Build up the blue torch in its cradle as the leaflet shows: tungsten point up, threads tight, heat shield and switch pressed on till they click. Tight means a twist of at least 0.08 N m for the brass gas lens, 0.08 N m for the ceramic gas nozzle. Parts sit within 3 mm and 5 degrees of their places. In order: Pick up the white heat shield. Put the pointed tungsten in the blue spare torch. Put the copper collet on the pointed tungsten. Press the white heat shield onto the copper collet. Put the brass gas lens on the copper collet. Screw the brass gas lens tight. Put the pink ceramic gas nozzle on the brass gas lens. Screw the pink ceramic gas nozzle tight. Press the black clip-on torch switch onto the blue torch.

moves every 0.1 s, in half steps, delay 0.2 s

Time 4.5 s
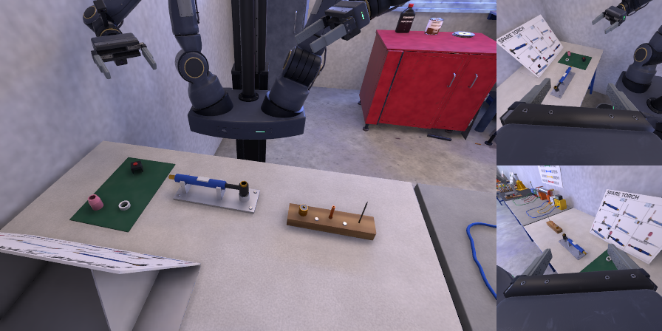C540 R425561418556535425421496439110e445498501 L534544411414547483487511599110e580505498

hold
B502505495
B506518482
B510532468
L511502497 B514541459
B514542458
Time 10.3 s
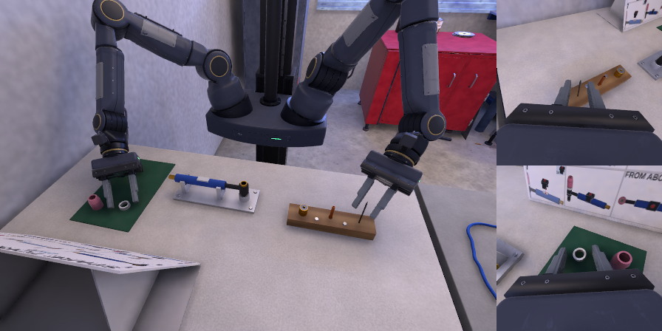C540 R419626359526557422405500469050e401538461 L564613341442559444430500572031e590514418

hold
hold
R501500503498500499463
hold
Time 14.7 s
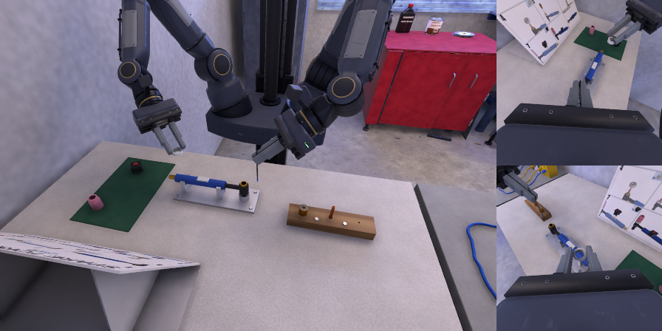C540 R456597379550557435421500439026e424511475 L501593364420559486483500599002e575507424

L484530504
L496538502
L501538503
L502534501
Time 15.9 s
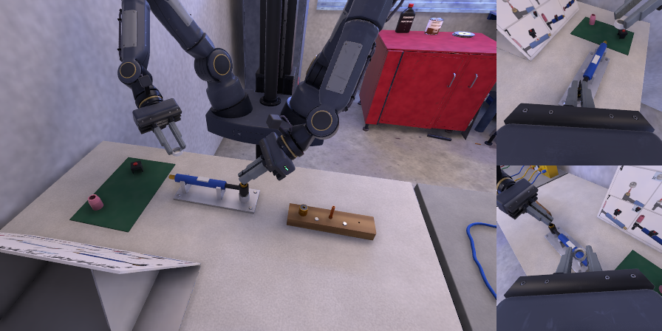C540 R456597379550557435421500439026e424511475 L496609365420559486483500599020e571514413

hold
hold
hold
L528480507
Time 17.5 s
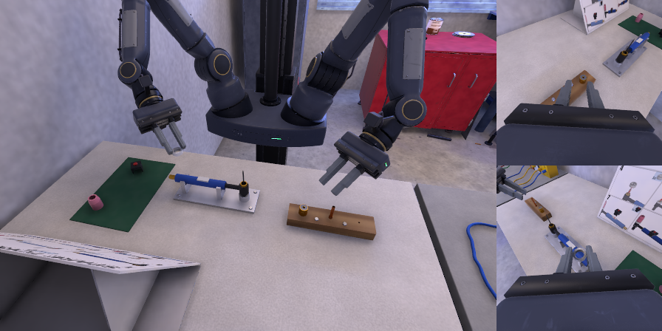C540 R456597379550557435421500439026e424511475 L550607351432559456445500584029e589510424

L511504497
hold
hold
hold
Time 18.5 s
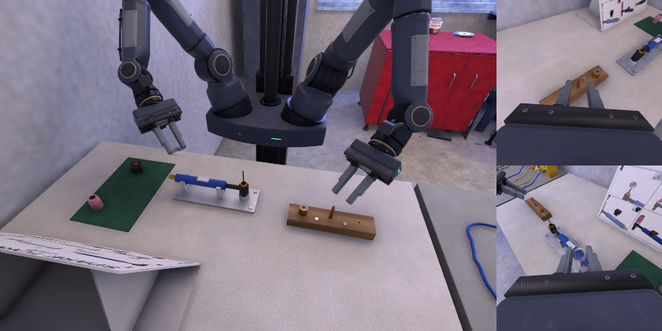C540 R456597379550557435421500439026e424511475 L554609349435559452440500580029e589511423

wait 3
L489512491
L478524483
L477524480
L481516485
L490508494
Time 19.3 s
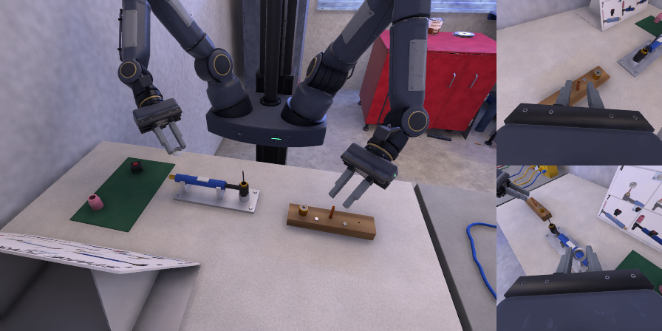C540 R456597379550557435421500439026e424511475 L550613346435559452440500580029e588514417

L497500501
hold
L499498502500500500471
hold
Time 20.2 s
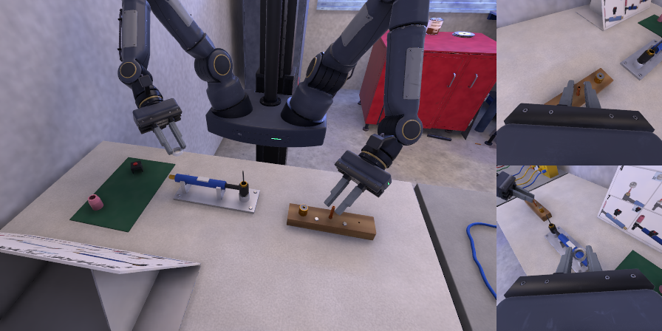C540 R456597379550557435421500439026e424511475 L548615345435559452440500580007e587514416

hold
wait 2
L502486501
L501470503
L497452505
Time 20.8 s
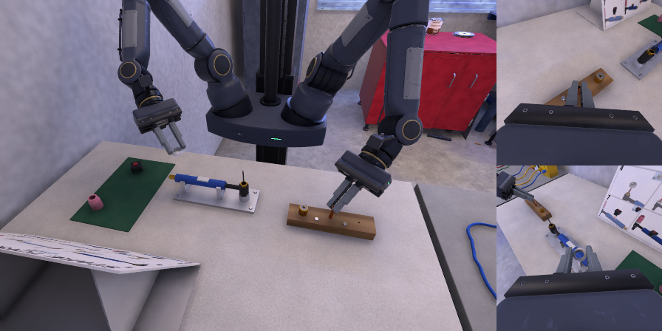C540 R456597379550557435421500439026e424511475 L548614345435559452440500580005e587514417

L490442510500504500500
L465448526500514500500
L441462543500524500500
L426472552500528500500
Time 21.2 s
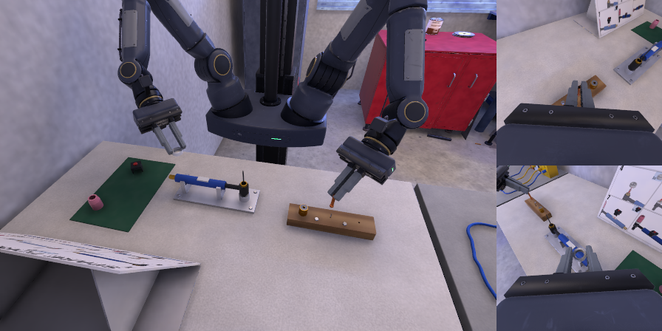C540 R456597379550557435421500439026e424511475 L545603347433559455444500583005e587509425

L422474557500530500500
L422474559500532500500
L425474559500530500500
L422474559500532500500
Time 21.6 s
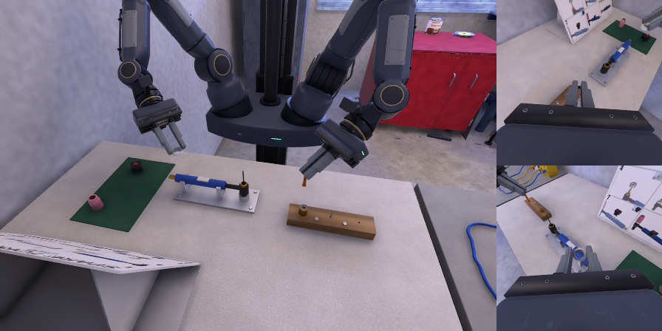C540 R456597379550557435421500439026e424511475 L528597359425559471464500593005e585506430

L431476553500528500500
L458484534499518502500
hold
L501498503
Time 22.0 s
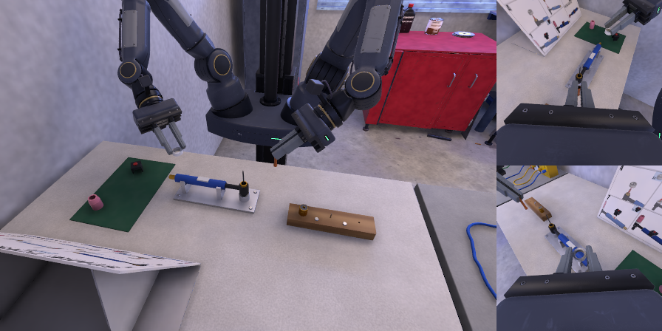C540 R456597379550556435421500439026e424511475 L514592370421559486483501599005e583505432

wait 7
L502498501
hold
L502500501
L502500501
hold
L496498500
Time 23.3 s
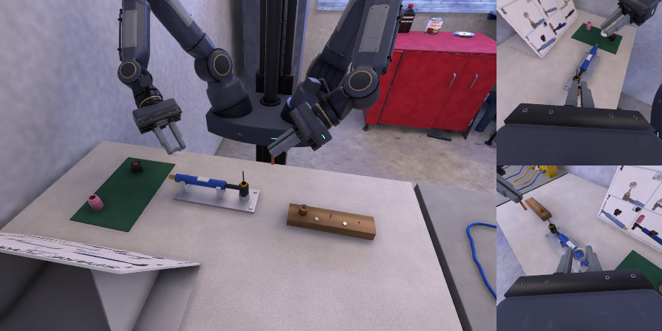C540 R456597379550557435421500439026e424511475 L514592370420559486483500599005e583505431

L472496493
L445494487
L433492485
L437492485
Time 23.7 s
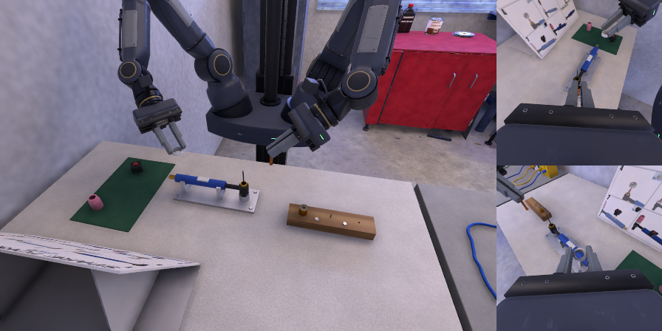C540 R456597379550557434421500439026e424511475 L510592368420559486483500599005e580505429

L451496488
L467502493
L485510498
L497514501500500500500
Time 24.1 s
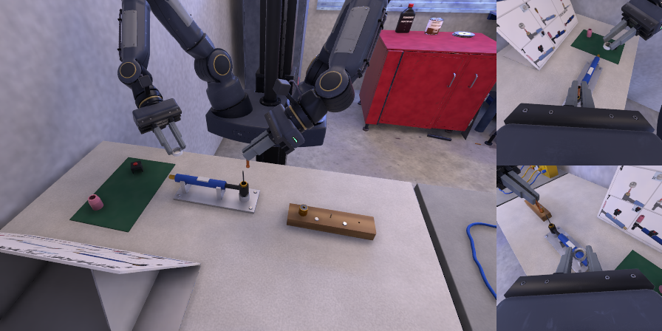C540 R456597379550557435421500439026e424511475 L497592365420559486483500599005e575507425

L502520501
L502528501
L502540504
L502546504
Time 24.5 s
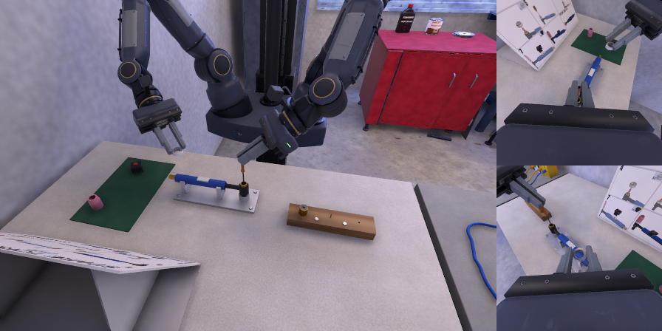C540 R456597379550556435421500439026e424511475 L496596365420559486483500599005e574508421

L501546503
L502544501e490518469
L502536504e489516475
L502524504500500500518
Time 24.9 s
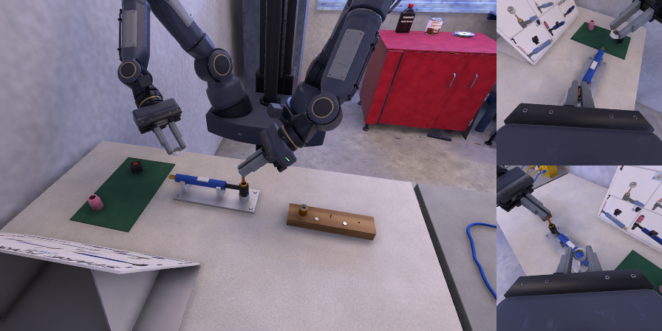C540 R456597379550557435421500439026e424511475 L496607365420559486483500599005e573513414

L502510501
hold
hold
hold
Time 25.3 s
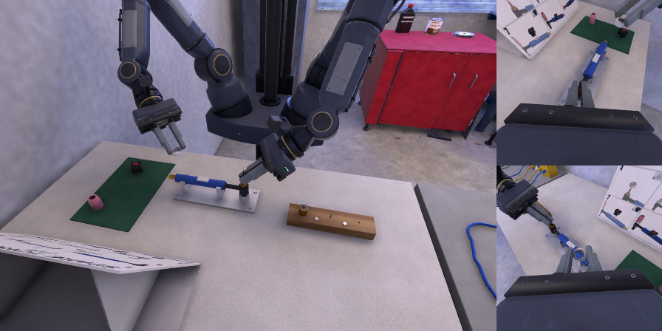C540 R456597379550557435421500439026e424511475 L496610365420559486483500599005e572514412

hold
hold
hold
L526480508
L550464510
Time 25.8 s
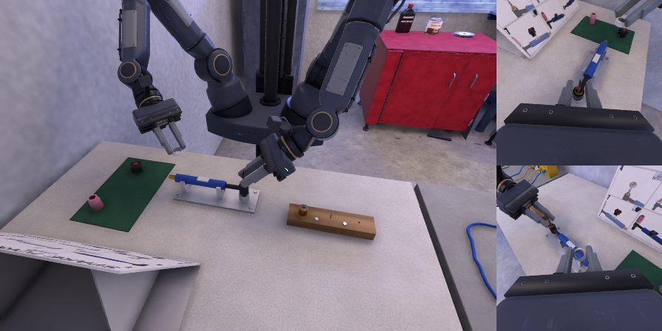C540 R456597379550557435421500439026e424511475 L496610365420559486483500599023e572514412

L556466502502496492503
L551482492507494483506
L542496483508492477500
R504500500500498500500 L542502475510492471503
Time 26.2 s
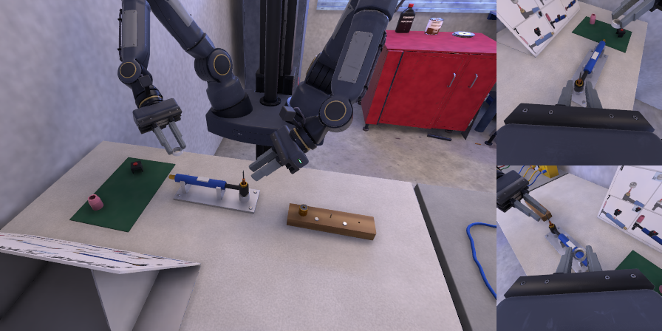C540 R456597379550556435421500439026e424511475 L506605365423562486481499598024e576509420

R529498493500494500500 L540504474511490469500
R556498483500488500500 L541504473511488469504
R566498480500484500500 L540506474511490469500
R565498479499484502500 L540504474511490469503
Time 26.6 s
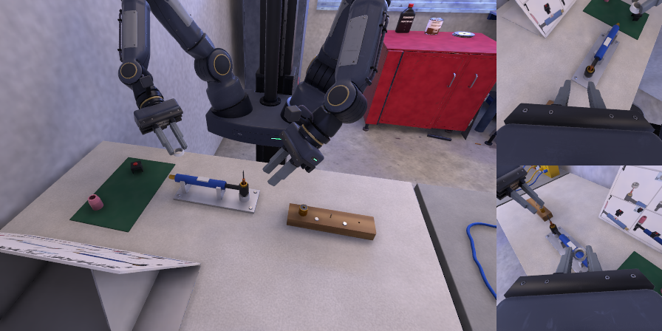C540 R460597378553556436423500436025e424512472 L515605360439578486474497596037e569507423

R565498479499484502500 L542502475511488469500
R564498481500486500500 L542502475511488469504
R565496482498484499500 L542504475511490469500
R566496480498484499500 L539506476511490469500
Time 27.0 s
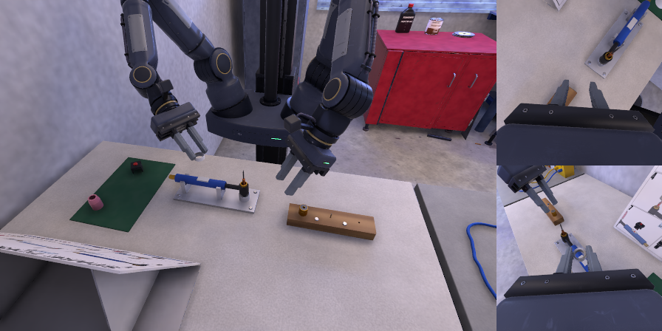C540 R474597372559557443431500428025e424514463 L524606354460591489465496594044e559508423

R564498481500484500500 L532510484511490469500
R566498480500484500500 L527516490511488469500
R564498481500486500500 L518526496511488469500
R558498483500486500500 L511530501509490473500
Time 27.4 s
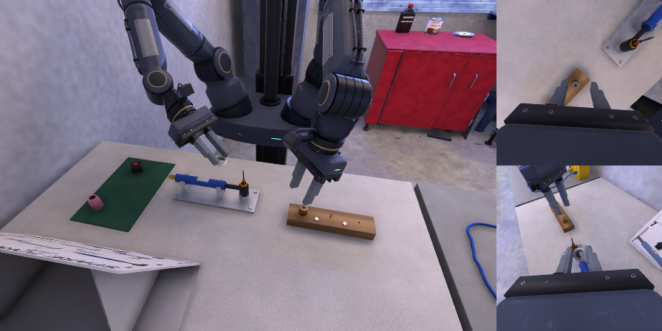C540 R489597368566557451441500419025e427516453 L532608349484599495457497590043e548512419

R535498490 L505520503505494482500
R512498500
hold
hold
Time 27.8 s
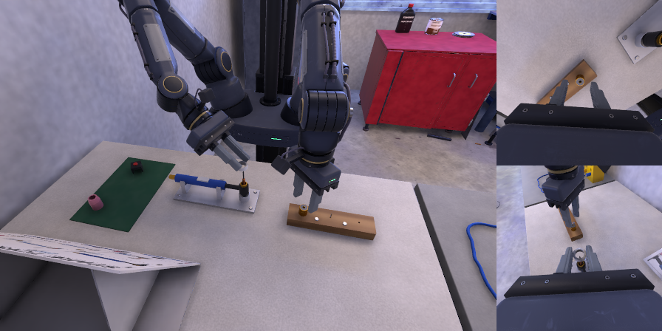C540 R499597364570557456447500415025e430518447 L534613348500600500451500587043e540516417

hold
hold
hold
R502518501
R503538499
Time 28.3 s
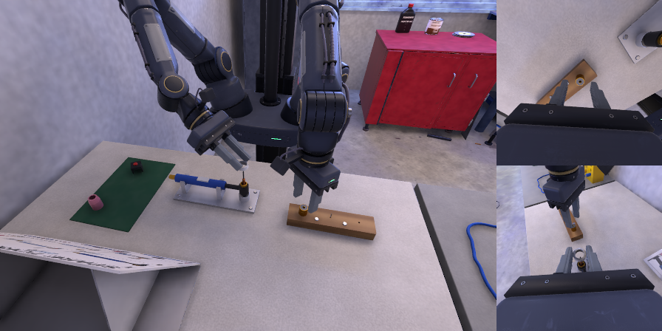C540 R499597364570557456447500415026e430518447 L534613349500600500451500587043e540516417

R501546498
R500542500
R501534503
R502526504
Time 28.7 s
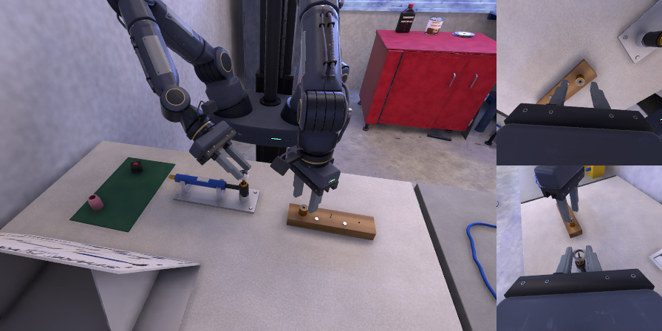C540 R499606364570557456447500415025e427524442 L533613349500600500451500587043e540516417

R501516503
R499506502
R499502502
R502502501
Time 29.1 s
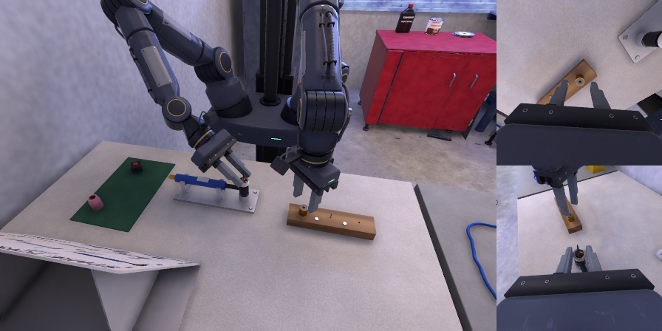C540 R499610364570557456447500415025e425527440 L533613349500600500451500587043e540516417

hold
R503502502
hold
R502504504
hold
R502506501
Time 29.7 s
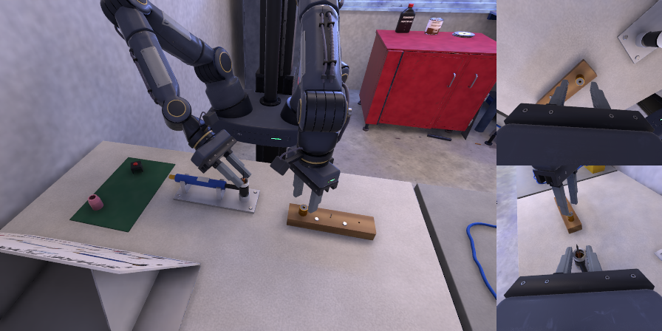C540 R499610364570556456447500415025e424527440 L533613349500600500451500587043e540516417

hold
hold
R501504503
R501502503
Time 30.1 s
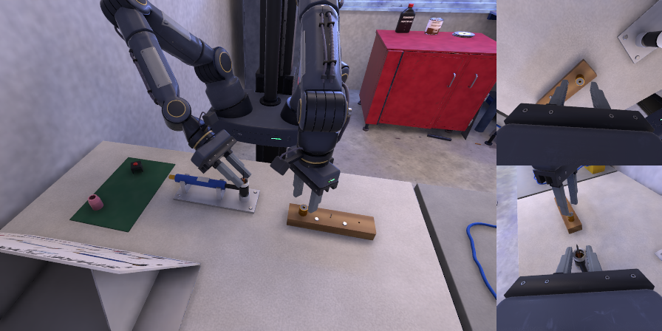C540 R499610364570556456447500415025e424527440 L533613349500600500451500587043e540516417

R501498503
hold
hold
R502500501
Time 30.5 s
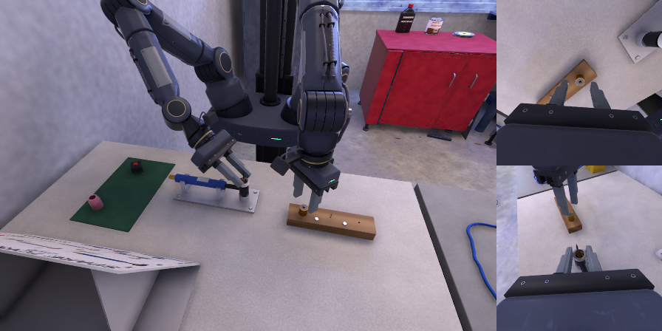C540 R499610364570557456447500415025e425527440 L534613349500600500451500587043e540516417

hold
R501500503
hold
R499500502
hold
R500502500
hold
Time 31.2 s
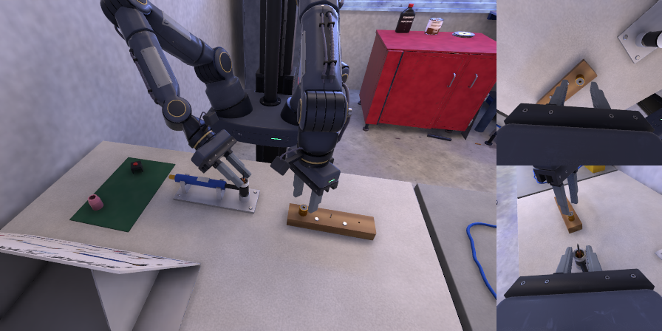C540 R499611364570557456447500415025e424527440 L534613349500600500451500587043e540516417

R502502501
hold
hold
hold
